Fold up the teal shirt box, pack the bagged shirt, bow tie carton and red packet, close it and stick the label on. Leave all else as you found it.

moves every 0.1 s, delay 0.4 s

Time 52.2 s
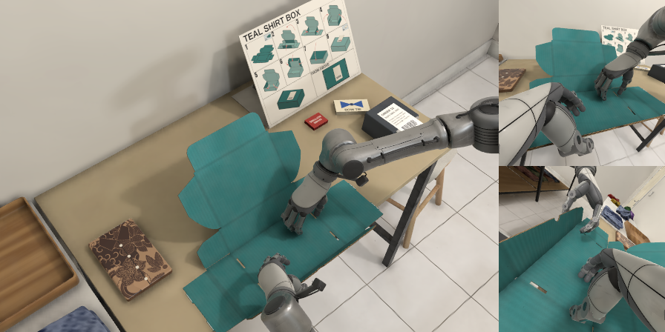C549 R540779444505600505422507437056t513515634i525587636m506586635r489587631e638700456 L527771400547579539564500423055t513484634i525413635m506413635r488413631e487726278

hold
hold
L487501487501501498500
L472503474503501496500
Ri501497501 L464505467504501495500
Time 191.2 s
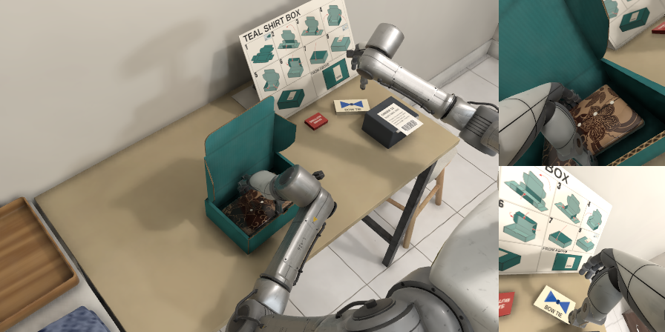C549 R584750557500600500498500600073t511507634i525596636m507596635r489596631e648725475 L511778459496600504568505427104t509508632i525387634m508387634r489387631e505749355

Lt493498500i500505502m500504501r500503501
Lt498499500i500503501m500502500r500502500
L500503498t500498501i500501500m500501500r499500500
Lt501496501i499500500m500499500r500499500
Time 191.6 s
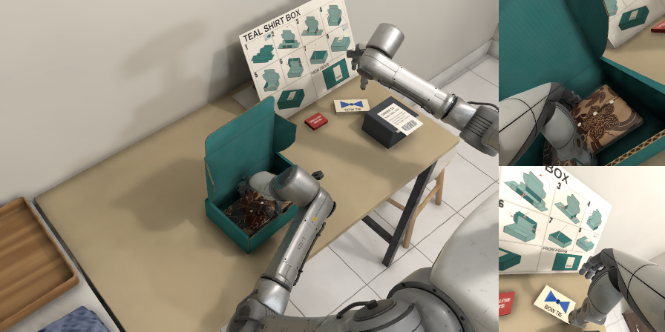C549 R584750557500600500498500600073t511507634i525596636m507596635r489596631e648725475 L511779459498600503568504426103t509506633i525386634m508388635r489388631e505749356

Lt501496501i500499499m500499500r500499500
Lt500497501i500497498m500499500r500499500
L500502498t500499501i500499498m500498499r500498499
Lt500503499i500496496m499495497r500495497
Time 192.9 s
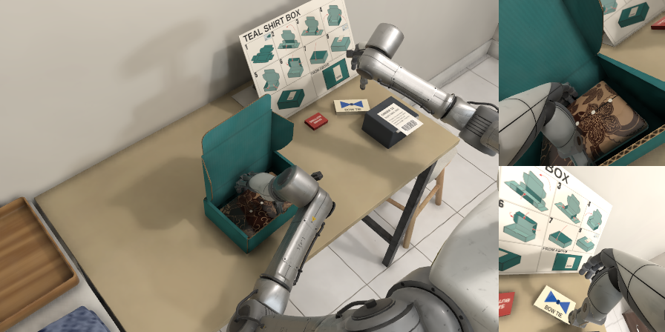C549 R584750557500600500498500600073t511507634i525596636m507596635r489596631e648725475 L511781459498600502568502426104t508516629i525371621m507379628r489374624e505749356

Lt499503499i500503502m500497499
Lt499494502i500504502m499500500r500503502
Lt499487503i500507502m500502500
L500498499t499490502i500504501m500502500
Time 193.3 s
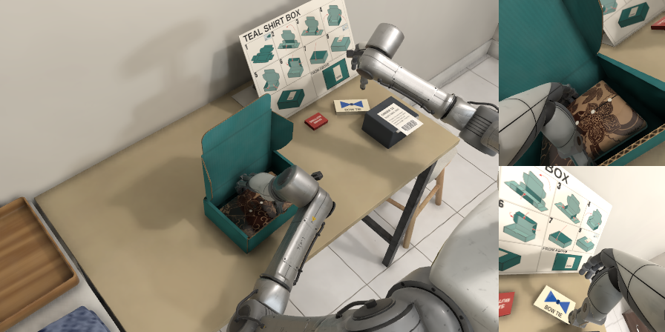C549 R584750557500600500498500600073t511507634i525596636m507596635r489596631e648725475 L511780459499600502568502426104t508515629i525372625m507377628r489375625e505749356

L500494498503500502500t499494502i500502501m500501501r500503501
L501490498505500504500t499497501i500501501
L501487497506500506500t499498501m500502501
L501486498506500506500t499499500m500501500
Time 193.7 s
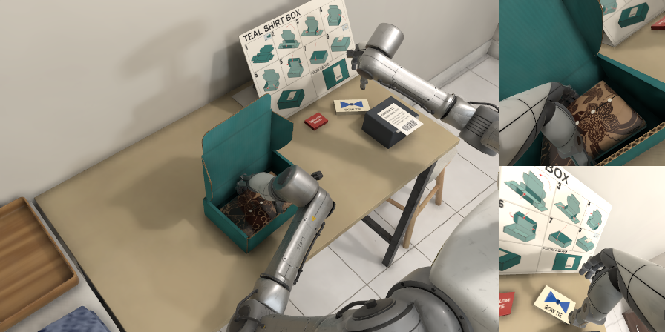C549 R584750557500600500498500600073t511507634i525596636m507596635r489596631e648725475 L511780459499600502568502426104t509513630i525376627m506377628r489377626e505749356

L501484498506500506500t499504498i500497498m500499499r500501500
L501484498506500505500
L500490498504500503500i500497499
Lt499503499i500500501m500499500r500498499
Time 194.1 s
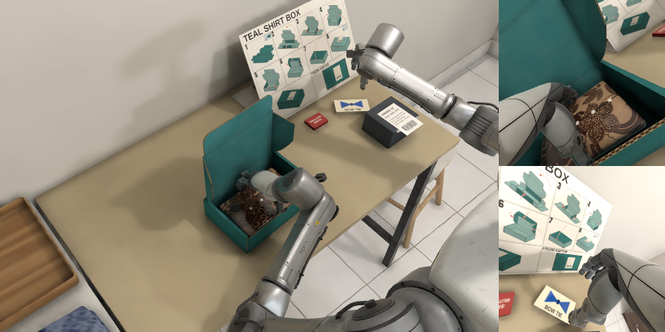C549 R584750557500600500498500600073t511507634i525596636m507596635r489596631e648725475 L511777459493600507567510427104t509513630i525376627m506377629r489377626e505749354

L500499499t499500500i500503501m500501500
Lt499500500i500503501
R499502498 L499497499t500494502i500502501r500501500
R498518498500499500500 L495488497501500501500t500483504i500507503m500504501r500503501e493495501
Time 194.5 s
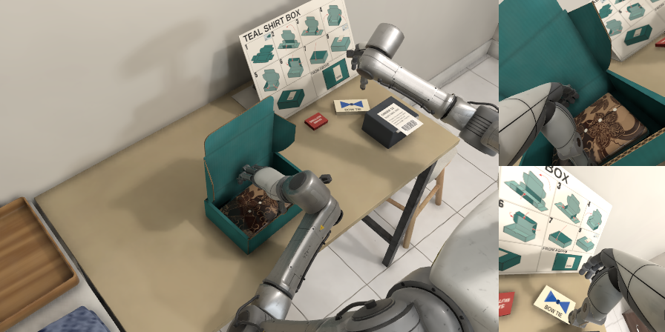C549 R584750557500600500498500600073t511507634i525596636m507596635r489596631e648725475 L511772459486598515566520428104t508516629i525373625m506376628r489378626e505750353

R496535498500498500500 L491478495502499502500t500469505i499514505m500507502r500504501e489493501
R494544498500498500500 L492474493t500466503i499517505m500508502r500504501
R494544497 L498473492499500499500t499475501r500503501
R497536498501499501500 L508470490496500496500t497485499i500507501m500504501
R499528498 L515468489494500495500t495534496i501486497m500494501r500498501
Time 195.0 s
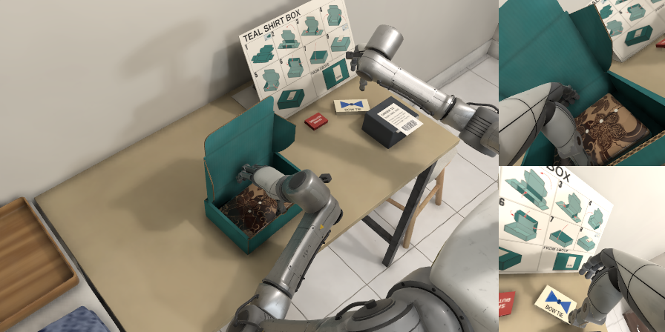C549 R584753557500600500497500600073t511507634i525596636m507596635r489596631e648726474 L510770459486598515566521428104t509511631i525377628m506379628r489378626e504749353

R500523498 L512479492495500496500t495534498i501488499m500497503r500501503
R500522498 L505492496t496526498i501493501m500501504r500505504
R500513498 Lt500502500i500506504m500508504r500510503
Lt501493501i500510504m500511502r500511502
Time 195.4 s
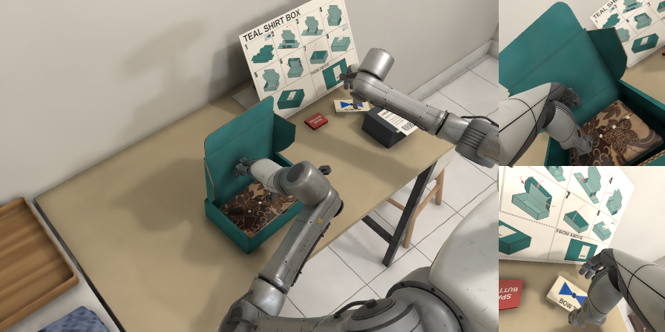C549 R581771556500600499495501600073t511507634i525596636m507596635r489596631e647732469 L510758456487598514567519428071t514478634i524394632m506386630r489382627e502747355

R500499499 Lt501491501i500511503m500511501r500511501
Lt501496500i500509501m500511500r499510500
Lt500499500i500509500m500510500r499511500
Lt500498500i500509500m500511500r500511500
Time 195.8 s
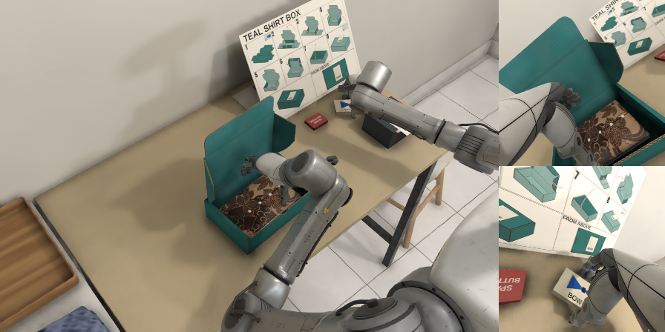C549 R581780556500600500495500600073t511507634i525596636m507596635r489596631e646735467 L513753454491599510568514428104t509509633i525383632m506385634r489384630e503746358

Lt501494500i500510500m500505500r500505500
R500498498 Lt502491500i500505500m500505500r500504500
Lt501496500i500504500
Lt501495500i500503500
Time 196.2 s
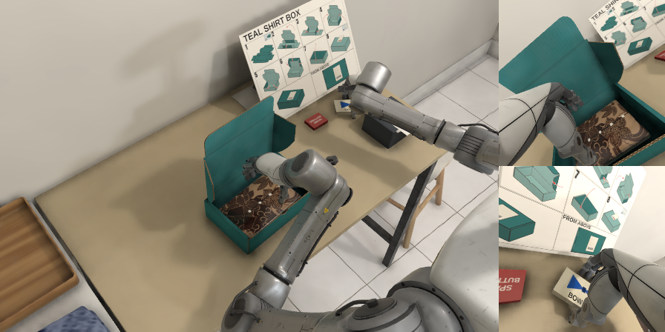C549 R581780556500600500495500600073t511507634i525596636m507596635r489596631e645735467 L513753454491599510568514428086t510501634i525397636m506400635r488400631e503746358

Lt500491500i500505500m500503500
Lt500499500i501500500m500501500
R499498498 L499499498t500499500i501500500
Li500499500m500499500
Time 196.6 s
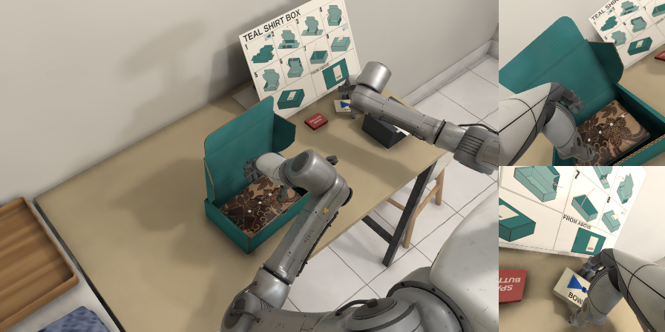C549 R581780556500600500495500600073t511507634i525596636m507596635r489596631e646735467 L513753454491599510568514428071t511494634i525406635m506407635r488407631e503746358

hold
hold
hold
R500498499
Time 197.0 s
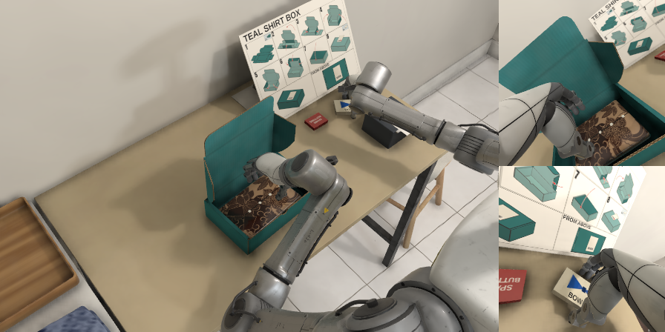C549 R581780556500600500495500600073t511507634i525596636m507596635r489596631e646735467 L513753454491599510568514428065t512490634i525408636m506409635r488407631e503746358

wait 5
R500498498
hold
R500498498
hold
hold
Rt501504500i500498500m500496500r500497500 L505499489500501500500
Rt501505500i500496500m500495500r500495500 L509500480500503500500
Rt501505500m500495500 L504499474500507500500
Rt501505500i500496500m500495500r500495500 L495498472500511500500
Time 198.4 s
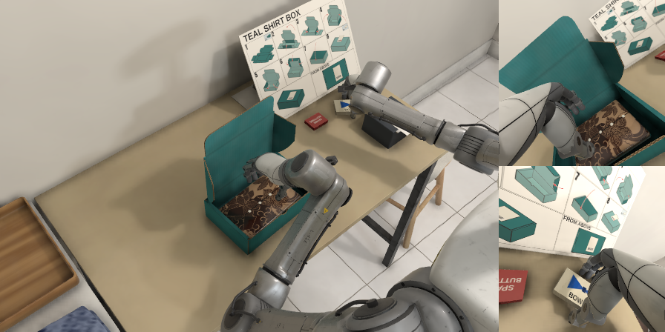C549 R581780556500600500495500600073t511507634i525596636m507596635r489596631e646735467 L513753454491599510568514428065t512490634i525408635m506408635r488407631e503746358

R500498498t501504500i500496500m500495500r500495500 L485497470500515500500
Rt501504500i500496500m500495500r500495500 L479496469500518500500e466491456
Rt501504500i500496500m500495500r500495500 L478495468499519500500
Rt501504500i500495500m500495500r500495500 L478495468499519499500
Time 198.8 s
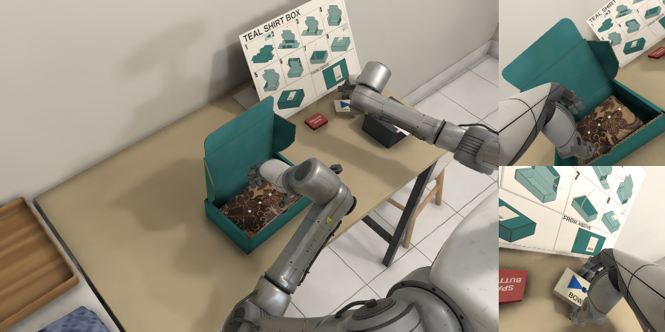C549 R581780556500600500495500600066t512510634i525593636m507592635r489593631e646735467 L515753449491599510565514425065t512490634i525408635m506408635r488407631e502748353

Ri500495500m500495500r500495500 L478496469499519499500
Rt500499500i500495500m500501500r500495500 L478496470500519500500
Ri500494500m500501500r500500499 L478496474500519500500
Rt500502500i500499500m500499500r500499500 L477497478499519499500
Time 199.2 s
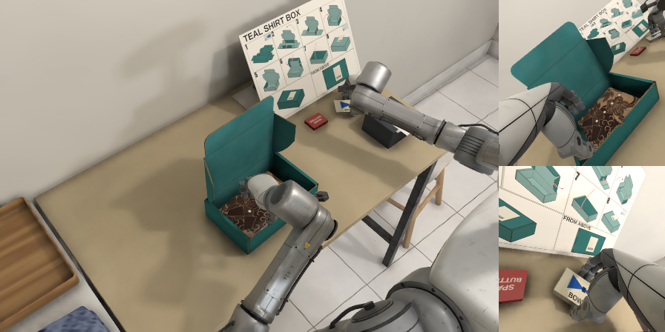C549 R581780556500600500495500600055t513515634i525588636m507586635r489586631e646735467 L508752435493599512543514411065t512490634i525408635m506408635r488407631e490745335

Rt501509499i500499499m500496499 L477498482499519499500
Rt501512499i499497499r500499500 L477499484499519500500
Rt501510499 L477499487500519500500
Rt501509499i499495499m500497499r500498500 L477498489500519499500
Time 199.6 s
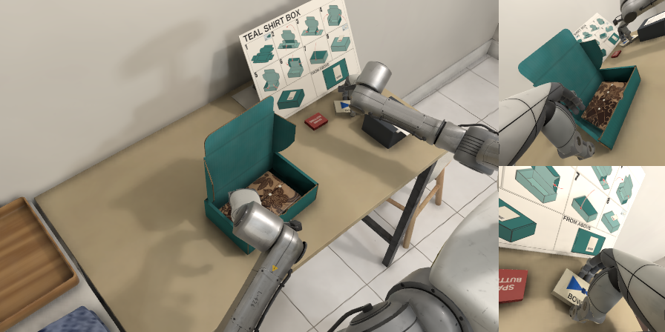C549 R581779556500600500495500600054t513514634i525583636m507585636r489582632e646735467 L499750423497599513517513402065t512490634i525408636m506408635r488407631e478736314

Rt500509499r500498500 L477499490499519499500
Rt500509500i500495500m500496500 L477499491499519500500
Rt500509499m500497500 L477499491500519500500
L477499491500519500500
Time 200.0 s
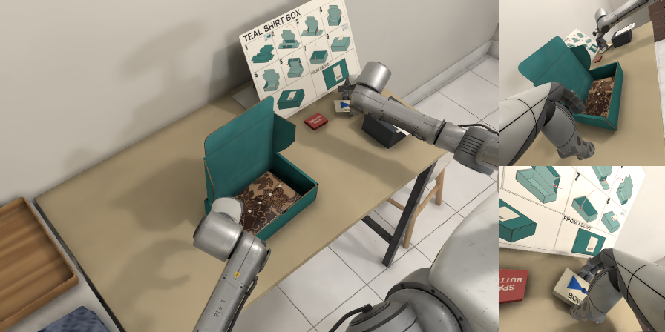C549 R581779556500600500495500600051t513516634i525583635m507583635r489583631e646735467 L491750417500599512492512401065t512490634i525408636m506408635r488407631e469721301

L478499491499519500500
L478499491499519500500
L478499491499519499500
Rt500509499 L480499491499518499500
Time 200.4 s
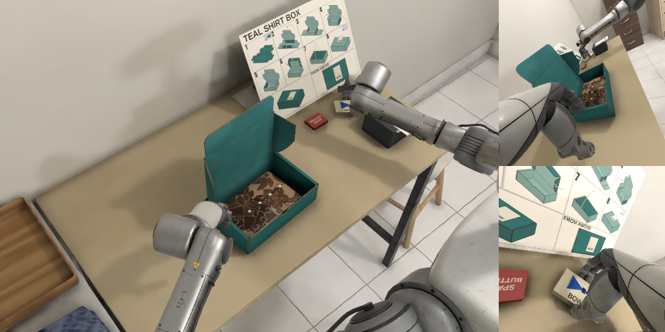C549 R581779556500600500495500600050t513516634i525583635m506583635r489583632e646735467 L481750413503599511464511407065t512490634i525408636m506408635r488407631e462705297

Rt500509499 L488498494499512500500
Rt500509499
Rt500509499
Rt500509499
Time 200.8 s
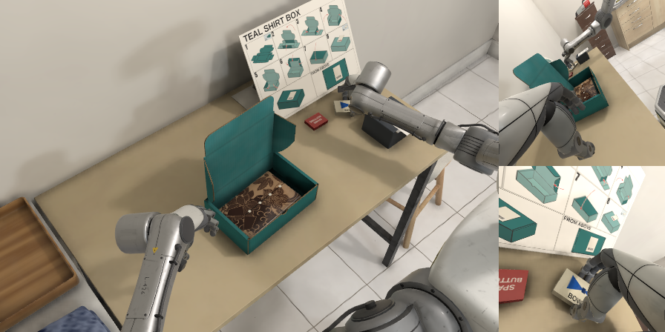C549 R581779556500600500495500600050t513516634i525583636m507583635r489583632e646735467 L472750409506599509440511421065t512490634i525408635m506408635r488407631e459699300

Rt500509499
Rt500509499
R501499500t500509499
Rt500509499
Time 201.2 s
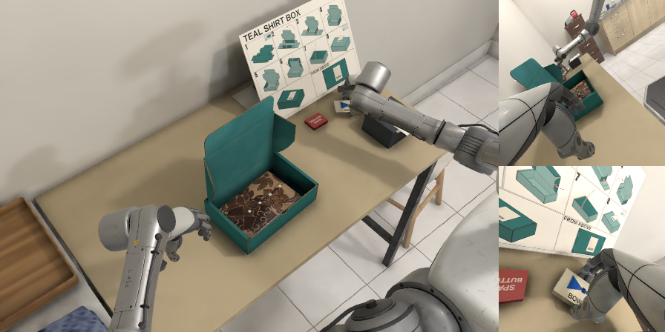C549 R581779556500600500495500600050t513516634i525583636m507583635r489583632e646735467 L467750407508599507430511430065t512490634i525408636m506408635r488407631e458698302

R501499500t500509499
Rt500509499
Rt500509499
Rt500509499
R501492499t500509499
R501479499t500509499
R500463499500499500500t500509499
R500452497500498500500t500509499
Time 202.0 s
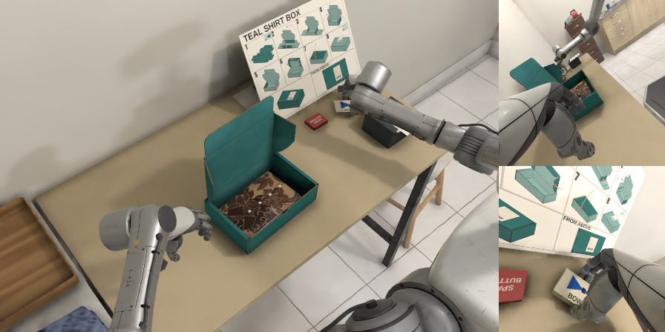C549 R581780556500600500495500600050t513516634i525583636m507583635r489583632e646735467 L467750407507599507430510430065t512490634i525408636m506408635r488407631e458698302

R499453491500497500500t500509499
R497463484500496500500t500509499
R494476473499494499500t500509499e508498500
R491485461499493500500t500509499e510505495
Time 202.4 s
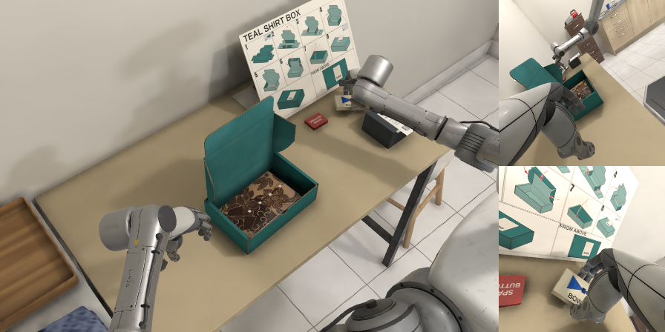C549 R581772556500600500495500600050t513516634i525583636m507583635r489583632e647733469 L467750407507599507430510430065t512490634i525408636m506408635r488407631e458698302

R489491451500492500500t500509499e510511490
R488494445500491500500t500509499r500498499e508513487
R487495444499491500500t500509499
R487495443499491500500t500509499
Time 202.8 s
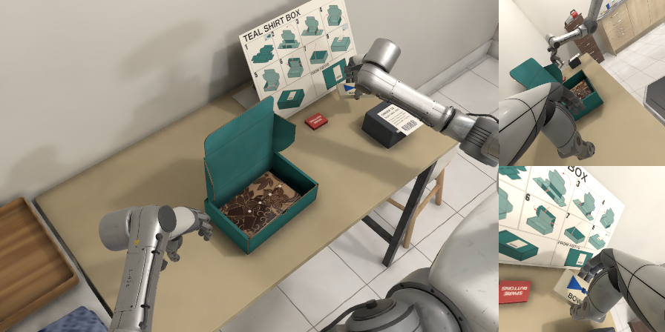C549 R580756549500600501489499599050t513516634i525583636m507583635r489583632e650730470 L467750407507599507430510430065t512490634i525408636m506408635r488407631e458698302

R487495444499490500500t500509499r500499500
R487495443499490499500t500509499
R486496444498491499500t500509499
R484497444498491500500t500509499e492510492
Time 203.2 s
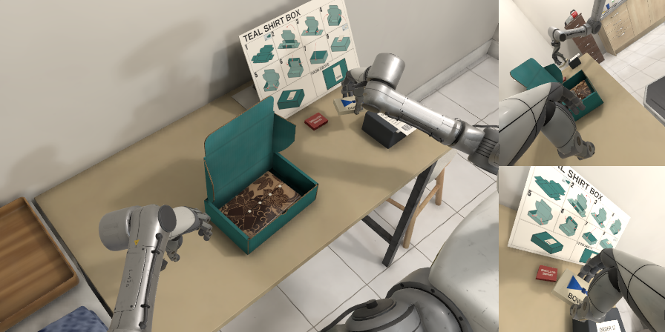C549 R575753528500600501477499597050t513516634i525583636m507583635r489583631e655736465 L467750407507599507430510430065t512490634i525408636m506408635r488407631e458698302

R480497445499490500500t500509499e488509493
R476498447499490500500t500509499e481509493
R473499449499491500500t500509499e475509493
R471500450499491500500t500509499
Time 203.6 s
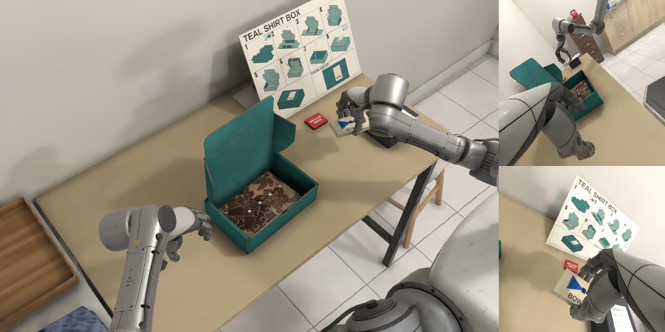C549 R569751505500600501464499593050t513516634i525583636m507583635r489583631e655741460 L467750407507599507430510430065t512490634i525408636m506408635r488407631e458698302

R467501454499490500500t500509499
R461502460499490500500t499509499
R455504470499491500500t499509499
R450507481499492500500t499509499e460496500
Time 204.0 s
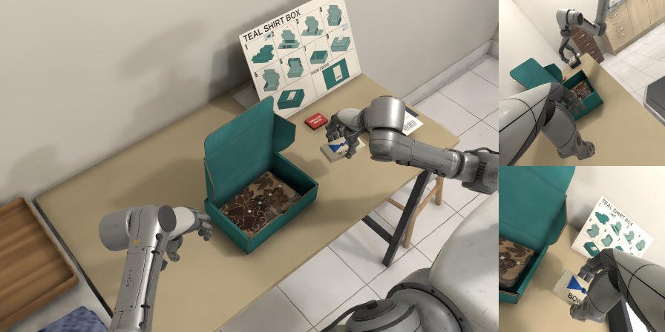C549 R560750482500600501452499588050t513516634i525583636m507583635r489583631e648745456 L467750407507599507430510430065t512490634i525408636m506408635r488407631e458698302

R447510489499492501500t499509499
R448512494500493501500t499509499
R457516500500494501500t499509499 L502499500
R471520506t499509499
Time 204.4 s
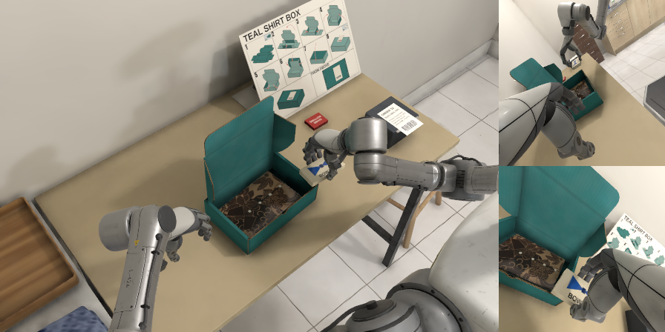C549 R544751466500600501440500580050t513516634i525583636m507583635r489583631e633747453 L467750407507599507430510430065t512490634i525408636m506408635r488407631e458698302

R486518507t499509499
Rt499509499
R501501502t499509499
Rt499509499
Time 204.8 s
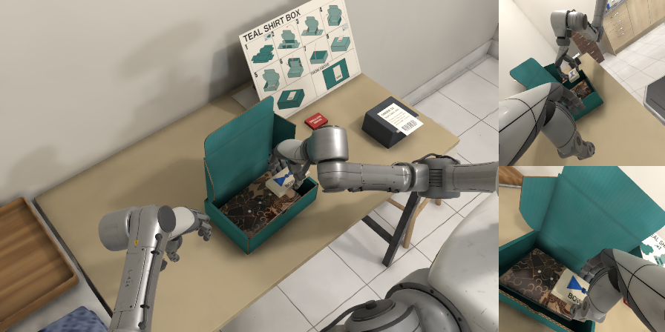C549 R524756462501600500433501574050t513516634i525583636m507583635r489583631e618745453 L467750407507599507430510430065t512490634i525408636m506408635r488407631e458698302

Rt499509499
Rt499509499
Rt499509499
R502500500t499509499
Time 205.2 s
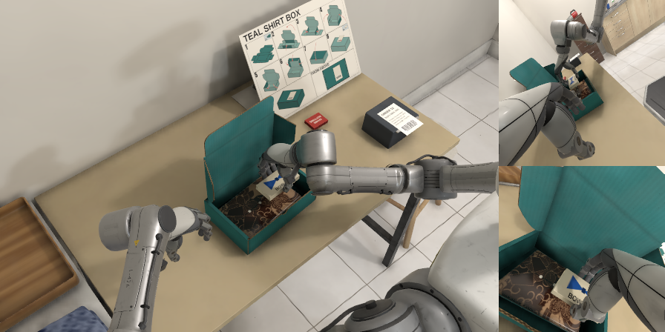C549 R518762464500600500432500573050t513516634i525583636m507583635r489583631e617745452 L467750407507599507430510430065t512490634i525408636m506408635r488407631e458698302

Rt499509499
R502499500t499509499
Rt499509499
Rt499509499
R501502500t499509499
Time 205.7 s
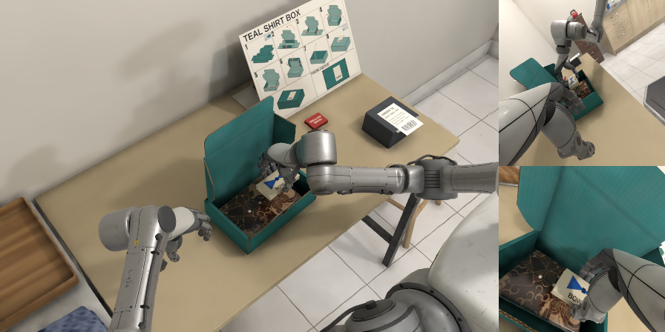C549 R518762464500600500432500573050t513516634i525583636m507583635r489583631e617745452 L467750407508599507430510430065t512490634i525408636m506408635r488407631e458698302

R497515500t499509499
R494528500t499509499
R495529500t499509499e502504495
R499522500t499509499
R501511501t499509499
Rt499509499
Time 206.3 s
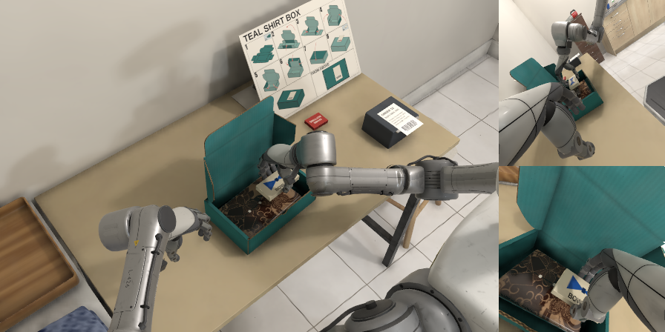C549 R518763464500600500432500573050t513516634i525583636m507583635r489583631e618746451 L467750407507599507430510430065t512490634i525408636m506408635r488407631e458698302

Rt499509499
R501499499t499509499
Rt499509499
Rt499509499
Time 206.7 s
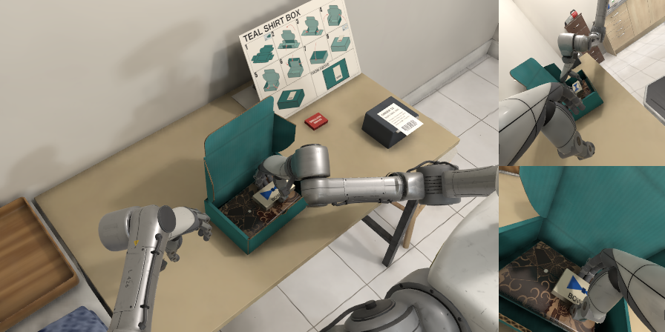C549 R516774465500600500432500573050t513516634i525583636m507583635r489583631e619747449 L467750407507599507430510430065t512490634i525408636m506408635r488407631e458698302

Rt499509499
Rt499509499
R501499499t499509499
Rt499509499
Rt499509499
Rt499509499i500496499
Rt499504500i500498500m500498500r500499500
R502498500t500501500i500500501m500499500r500499500
Rt500499500i500501500m500501500r500501500
R501498500
R502490499t500499500i500501500m500502500r500502500
R504474497i500502500r500502500
